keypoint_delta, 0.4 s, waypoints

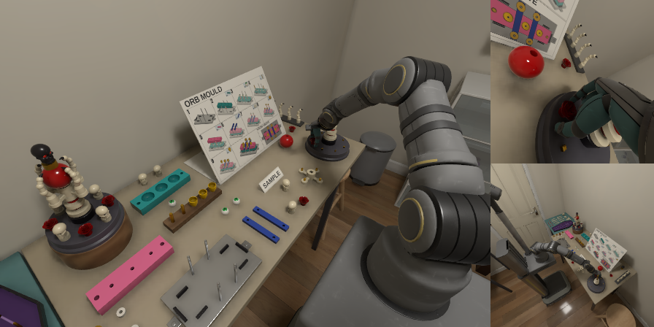R 275 557 814, 3 100 1, -3 -1 100, 28, tips 13 11 104, 13 67 105, 5 37 60. Base. Camera 1400, 0 64 77, 100 0 0

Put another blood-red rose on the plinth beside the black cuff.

R493470490500500496499499505t500499500i500500500m501500502 B500500500
